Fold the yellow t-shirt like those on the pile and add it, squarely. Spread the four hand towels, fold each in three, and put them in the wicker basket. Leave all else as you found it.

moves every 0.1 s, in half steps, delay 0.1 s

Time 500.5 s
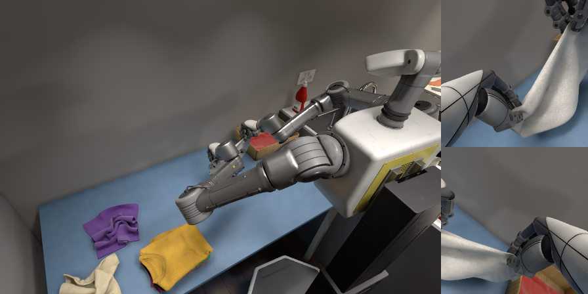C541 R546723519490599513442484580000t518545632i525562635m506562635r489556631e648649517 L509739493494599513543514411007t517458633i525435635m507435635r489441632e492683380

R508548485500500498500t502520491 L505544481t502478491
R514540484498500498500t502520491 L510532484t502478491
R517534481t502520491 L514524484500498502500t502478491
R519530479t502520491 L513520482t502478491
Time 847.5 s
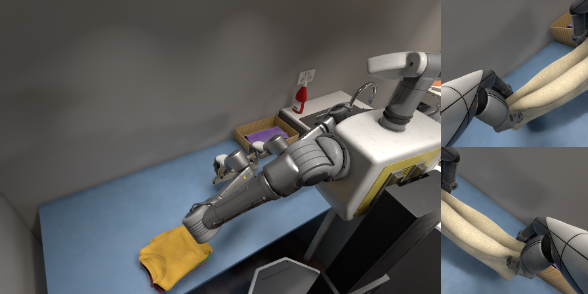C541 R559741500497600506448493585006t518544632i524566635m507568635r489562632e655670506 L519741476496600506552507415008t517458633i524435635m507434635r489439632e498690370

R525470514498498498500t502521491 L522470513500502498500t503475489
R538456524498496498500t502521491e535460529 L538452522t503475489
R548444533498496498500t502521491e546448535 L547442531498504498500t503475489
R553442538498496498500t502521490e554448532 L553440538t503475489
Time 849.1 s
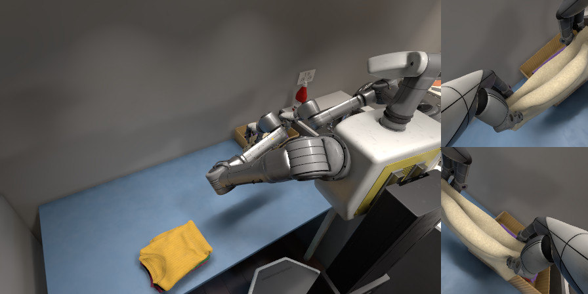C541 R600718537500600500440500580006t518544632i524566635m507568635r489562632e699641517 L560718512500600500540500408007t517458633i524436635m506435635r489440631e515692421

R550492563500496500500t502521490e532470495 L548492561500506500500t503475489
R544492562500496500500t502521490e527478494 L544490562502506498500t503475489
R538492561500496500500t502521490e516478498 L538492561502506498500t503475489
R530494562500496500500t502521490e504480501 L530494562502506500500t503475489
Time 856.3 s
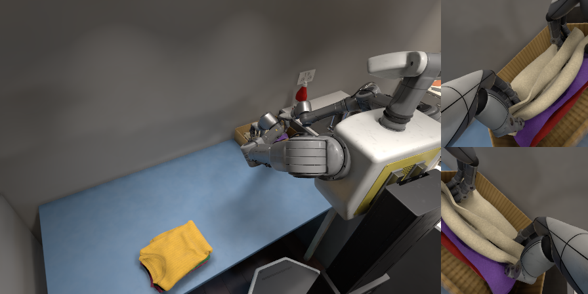C541 R613751581503600497435504576023t515530635i525570635m506569636r489570631e687652516 L573751557502600496531496405024t515470635i525430635m506430636r489430631e549685451

R511492478488504490500t500501500i500499500m500500499r499500500e478466512 L511492478485494494500t500499500i500501500m500500499r500501500
R514492473486502488500t500500499i500501500m500501500r500501500e478462512 L512492474483494495500t500500499i501500500m500499500r500500499
R516490471488502488500t500500499e481464511 L514490472483496495500t500501500i500499500m500499500r500499500
R515488469491502491500i500503500m500502500r500503500e489472510 L514488473487498496500i500497500m500498500r500497500
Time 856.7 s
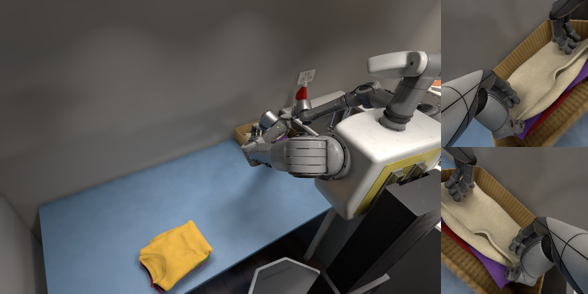C541 R615750578509599489437514576031t515527635i525574636m506574635r488574631e685646518 L575750553506599487535485407030t515472634i525426636m506426635r489426631e550684452

R512482474493500495500t500498500e499482506 L512484476
R507476483497498496500e503484504 L507476483498502500500
R504470487500496498500 L502470489500504500500
R498464490500496502500 L499464494500504500500
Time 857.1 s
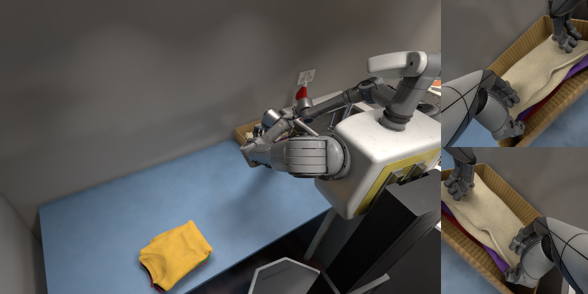C541 R618746573513598485438520575035t514525634i525577636m507576635r488577631e688639520 L578746548508598481535480408036t514475634i525423636m506424635r489423631e548684451

R499462492502496502500 L499464492502504500500e483488505
R499462494502496502500 L501462492502504502500
R501464492500496502500t500499500m500501500r500501500 L499464492502504502500t500501500i500499500m500499500r500499500
R500466490500496502500 L499468492502504500500
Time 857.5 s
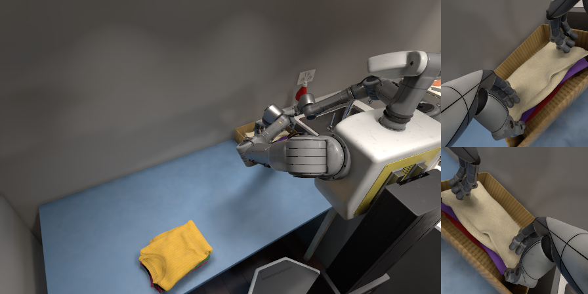C541 R618740572513598486435519574035t514525634i525577636m507576635r488577631e691636520 L578740547506598483533481407036t514475634i525423636m506424635r489423631e544683451

R500466490502496502500t500498500i500501500m500502500r500502500 L499468492502506500500r500499500
R499466492502496502500i500502500 L498468490t500501500i500499500m500498500r500499500
R498466490502494502500m500502500 L496468490502504502500t500501500i500499500r500499500
R498466490502494502500t500498500i500502500m500502500r500502500 L496468490504504501500t500502500i500498500m500498500r500498500
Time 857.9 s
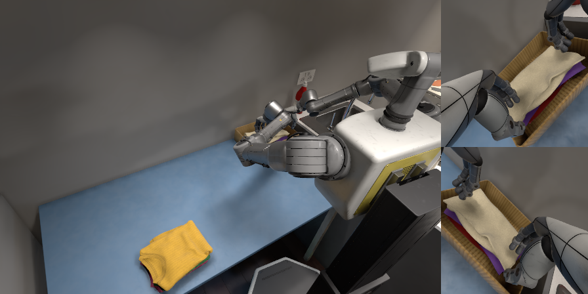C541 R618733571511599488433517572038t514524634i525578636m507578635r488579631e694631520 L578733546506599484530483406038t514476634i525422636m506422635r489422631e541683450

R498466490502496502500 L496468490504506499500i500499500
R497472492502496502500t500498500i500502500m500502500 L497474492502504500500t500502500i500498500m500498500r500498500
R497480494m500501500 L497482492t500502500
R497488494 L499490494500502500500
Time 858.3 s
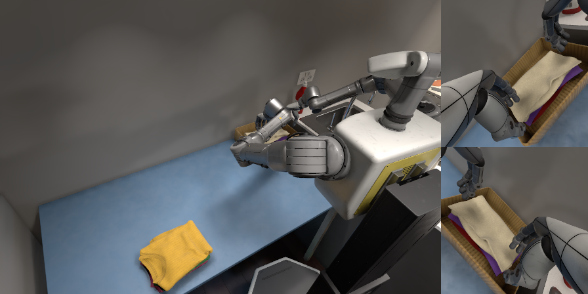C541 R618727570511599490430514570042t514522634i525580636m507580635r488581631e698627519 L577727545505599486527486405041t514478634i525421636m507420635r488420631e538682449

hold
R499498496
hold
R499498494t500498500i500501500m500502500r500502500 L497496494t500501500i500499500m500499500r500498500
R494490485500500502500t500497500i500502500e498498500 L491490483502498502500t500502500i500498500m500498500
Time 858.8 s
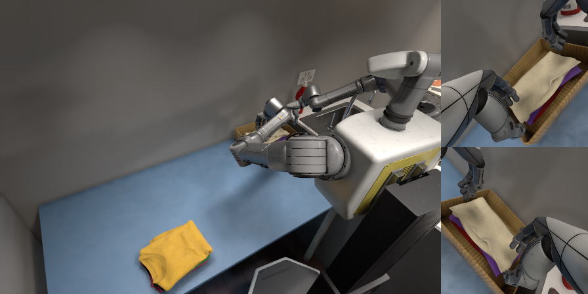C541 R618726570510599490430514570043t514521634i525581636m507581635r488581631e698627519 L577726545504599486526485404044t514479634i525419636m507419635r488419631e537682449

R487482472503500504500t500498500i500501500e504492499 L483482466504496501500t500501500i500499500m500499500
R479472457505500503500t499496500i500504500m500504500r500504500e508496499 L472470448504496501500t499504500i500496500m500496500r500496500
R473466444505500503500t500499500i500501500m500501500r500502500 L463464433504496501500t500501500i500499500m500499500r500499500
R468464438503500504500t499496500i500505500m500504500r500505500 L458462426504496501500t499504500i500496500m500496500r500496500
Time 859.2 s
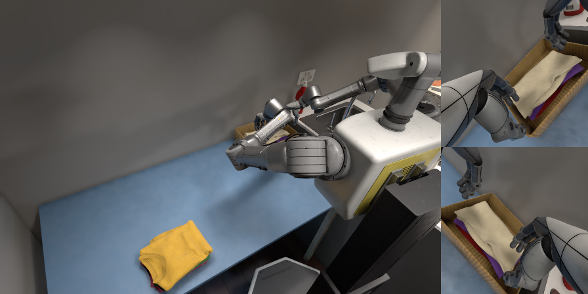C541 R615723565509599492430512570048t513519634i525583636m507583635r488583631e700625519 L574723539504599489528488405047t513481634i525418636m507417635r488417631e532685445

R468470436503500504500t500499500i500501500m500501500r500501500 L456468424504494501500t500501500i500499500m500499500r500499500e448512454
R466474439503500504500t499496500i500504500m500504500r500504500 L456472426502494502500t499504500i500496500m500496500r500496500
R466478439503498504500t500499500i500501500m500501500r500501500 L456476428502496502500t500501500i500499500m500499500r500499500
R466482437503498504500t499496500i500504500m500504500r500504500 L456480428502496502500t499504500i500496500m500496500r500496500
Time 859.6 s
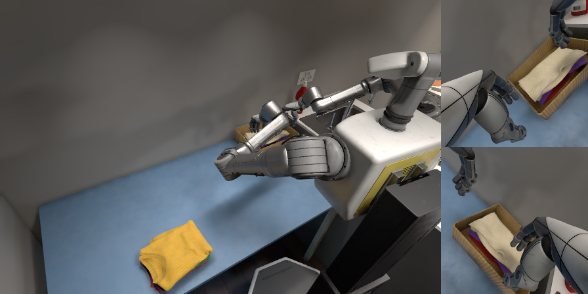C541 R608716551505600495429508570056t513515634i525587636m507587635r488588631e703626518 L564716522503600493532493406055t513484634i525414636m507413635r488413631e519689430

R465484435t500499500i500501500m500501500r500501500 L456484426502496502500t500501500i500499500m500499500r500499500
R465488433502500502500t499496500i500504500m500504500r500504500e479510505 L454488424502496502500t499504500i500496500m500496500r500496500
R463488435503500504500t500499500i500501500m500501500r500501500 L454490424502496502500t500501500i500499500m500499500r500499500
R463490433503500504500t499495500i500504500m500504500r500504500 L452490425500496502500t499504500i500496500m500496500r500496500e457500436
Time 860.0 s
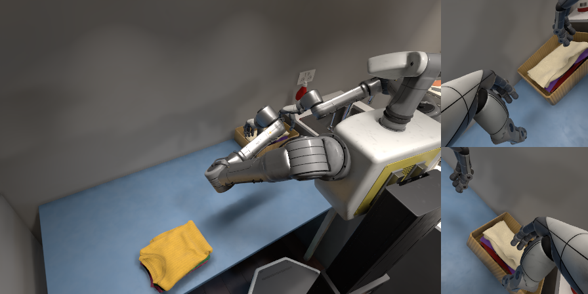C541 R601713538503600497429505570062t512512634i525590636m507590635r488591631e700629519 L555713507502600497535496406061t512487634i525411636m507410635r488410631e511692416

R463490433t500498500i500501500m500501500r500501500 L452490425500496502500t500502500i500499500m500499500r500499500e457496432
R463492433502500502500t499495500i500504500m500504500r500504500 L452492425502496502500t499505500i500495500m500496500r500496500e460494427
R461492431502500502500t500499500i500501500m500501500r500501500 L452494425502496502500t500502500i500498500m500499500r500499500
R460494427502500502500t499496500i500505500m500505500r500504500 L452496425502496502500t499505500i500495500m500495500r500495500
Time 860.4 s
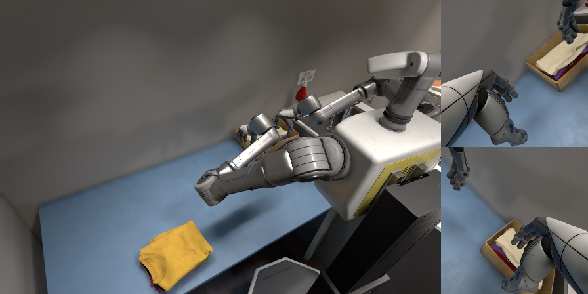C541 R594711526502600498429502570067t512509634i525592636m507592635r488593631e696632519 L546711494501600499537498407066t512490634i525408636m507408635r488408631e504691404

R463496431502500502500t500499500i500502500m500502500r500502500 L452496427t500502500i500498500m500498500r500498500
R471498442t499495500i500505500m500505500r500505500e462516504 L460496439500498502500t499505500i500495500m500495500r500495500
R479498459500498502500t499493500i500506500m500506500r500507500e470506503 L471498456500498502500t499507500i500493500m500493500r500493500
R489498480t498490500i500509500m500510500r500510500e482504501 L486500478t498510500i500490500m500490500r500490500
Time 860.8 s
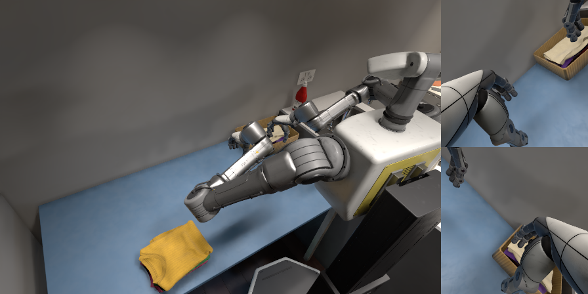C541 R586710512500600500429500571074t511506634i525596636m507596635r488597631e687637520 L536710479500600500539500408074t511494634i525404636m507404635r488404631e497689387

Rt498489500i500511500m500511500r500511500 Lt498511500i500490500m500489500r500489500
R504500499500500500500t498490499i500511499m500511500r501510500 L504498499t498510499i500490499m500489500r500490500
Rr501507500 Lr500493500
hold
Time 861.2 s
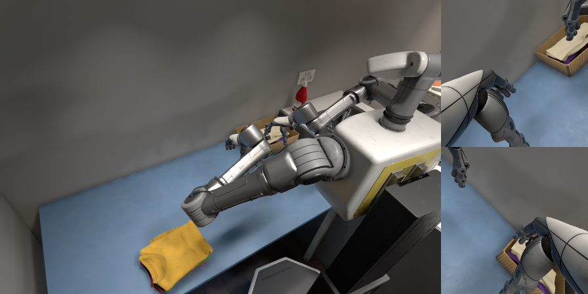C541 R584710510500600500429500570101t509493634i525610636m507609636r488610632e685638520 L534711476500600500540500408101t509507634i525391636m507391636r488391632e496688383

Rr500501500
hold
R502498500 L504498499
hold
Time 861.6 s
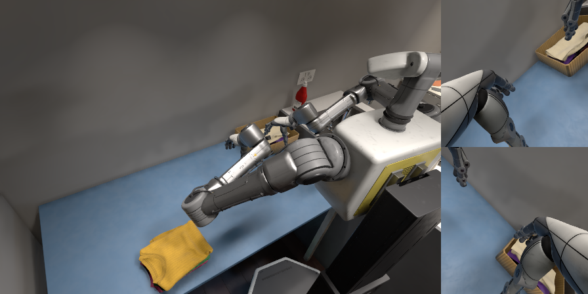C541 R584710510500600500429500570104t509490633i525612635m507612635r489613632e685638520 L534710476500600500540500408104t509510633i525388635m507387636r488387632e496688383

hold
hold
hold
hold
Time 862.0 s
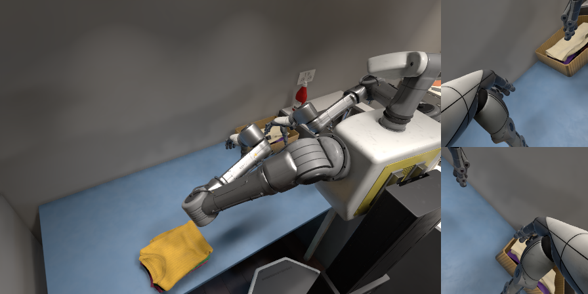C541 R584710510500600500429500570104t509490633i525612635m507612635r489613632e685638520 L534710476500600500540500408104t509510633i525388635m507387636r488387632e496688384

hold
hold
hold
hold
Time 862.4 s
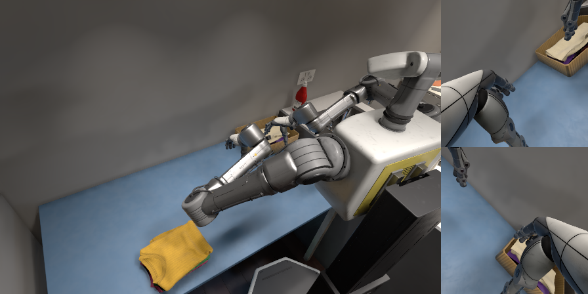C541 R584710510500600500429500570104t509490633i525612635m507612635r489613632e685637520 L534710476500600500540500408104t509510633i525388635m507387636r488387632e496688384

hold
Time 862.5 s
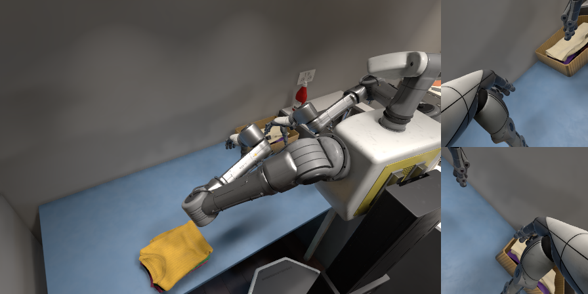C541 R584710510500600500429500570104t509490633i525612635m507612635r489613632e685637520 L534710476500600500540500408104t509510633i525388635m507387636r488387632e496688384

hold
hold
hold
hold
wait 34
done
